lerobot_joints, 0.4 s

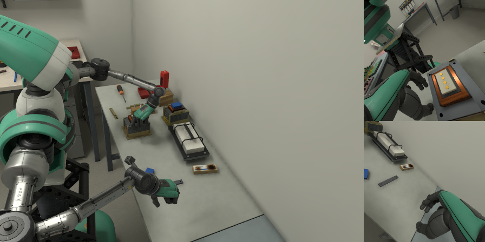R joints 83 98 -83 130 76 -50 20, 410 -317 191, 0 0 -100, 95 30 0, 30, tips 15 25 124, 24 69 126, 6 70 125, -10 40 66, -22 39 59. L joints 76 50 -85 81 108 -103 -129, 415 263 84, -1 -1 -100, 95 31 -1, 40, tips 15 -19 124, 24 -74 125, 7 -74 125, -10 -41 66, -21 -39 59. Torso joints 290. Base. Camera 244 -912 1005, 26 76 -59, 96 -26 8
{"right_j1.pos": 82.7, "right_j2.pos": 97.5, "right_j3.pos": -83.4, "right_j4.pos": 129.9, "right_j5.pos": 76.3, "right_j6.pos": -49.6, "right_j7.pos": 19.8, "right_grip.pos": 31, "right_thumb_x.pos": 15.2, "right_thumb_y.pos": 24.6, "right_thumb_z.pos": 124.4, "right_index_x.pos": 24.0, "right_index_y.pos": 69.1, "right_index_z.pos": 125.6, "right_middle_x.pos": 6.3, "right_middle_y.pos": 69.5, "right_middle_z.pos": 125.3, "right_ring_x.pos": -10.1, "right_ring_y.pos": 40.1, "right_ring_z.pos": 65.9, "right_little_x.pos": -21.8, "right_little_y.pos": 39.5, "right_little_z.pos": 59.0, "left_j1.pos": 75.8, "left_j2.pos": 50.2, "left_j3.pos": -84.9, "left_j4.pos": 81.5, "left_j5.pos": 108.3, "left_j6.pos": -103.3, "left_j7.pos": -129.4, "left_grip.pos": 42, "left_thumb_x.pos": 15.2, "left_thumb_y.pos": -19.1, "left_thumb_z.pos": 124.2, "left_index_x.pos": 23.7, "left_index_y.pos": -73.9, "left_index_z.pos": 125.4, "left_middle_x.pos": 6.5, "left_middle_y.pos": -74.1, "left_middle_z.pos": 125.2, "left_ring_x.pos": -9.7, "left_ring_y.pos": -40.6, "left_ring_z.pos": 65.7, "left_little_x.pos": -21.5, "left_little_y.pos": -39.2, "left_little_z.pos": 59.4, "t1.pos": 289.7, "forward.pos": 0.0, "left.pos": 0.0, "turn_left.pos": 0.0}

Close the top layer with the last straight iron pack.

{"right_j1.pos": 82.7, "right_j2.pos": 97.5, "right_j3.pos": -83.4, "right_j4.pos": 129.9, "right_j5.pos": 76.3, "right_j6.pos": -49.6, "right_j7.pos": 19.9, "right_grip.pos": 31, "right_thumb_x.pos": 15.2, "right_thumb_y.pos": 25.0, "right_thumb_z.pos": 124.7, "right_index_x.pos": 23.9, "right_index_y.pos": 69.2, "right_index_z.pos": 125.6, "right_middle_x.pos": 6.3, "right_middle_y.pos": 68.9, "right_middle_z.pos": 125.2, "right_ring_x.pos": -10.2, "right_ring_y.pos": 40.2, "right_ring_z.pos": 65.8, "right_little_x.pos": -21.6, "right_little_y.pos": 39.5, "right_little_z.pos": 59.1, "left_j1.pos": 77.6, "left_j2.pos": 44.3, "left_j3.pos": -83.3, "left_j4.pos": 81.4, "left_j5.pos": 112.5, "left_j6.pos": -97.7, "left_j7.pos": -113.3, "left_grip.pos": 32, "left_thumb_x.pos": 14.7, "left_thumb_y.pos": -22.5, "left_thumb_z.pos": 124.2, "left_index_x.pos": 23.6, "left_index_y.pos": -69.2, "left_index_z.pos": 125.4, "left_middle_x.pos": 6.5, "left_middle_y.pos": -69.3, "left_middle_z.pos": 125.2, "left_ring_x.pos": -9.7, "left_ring_y.pos": -40.6, "left_ring_z.pos": 65.8, "left_little_x.pos": -21.6, "left_little_y.pos": -39.2, "left_little_z.pos": 59.7, "t1.pos": 289.8, "forward.pos": -0.1, "left.pos": -0.1, "turn_left.pos": 0.0}
